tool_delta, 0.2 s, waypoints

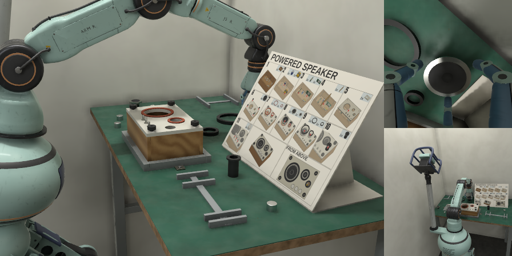R 197 436 1396, 0 100 1, 43 1 -90, 108, tips 0 -62 146, 54 31 147, -53 31 147. Base. Camera 481, 0 32 95, 100 0 0

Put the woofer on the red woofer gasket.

R500500500500500500499t500503500i498499500m502499500 B500500500
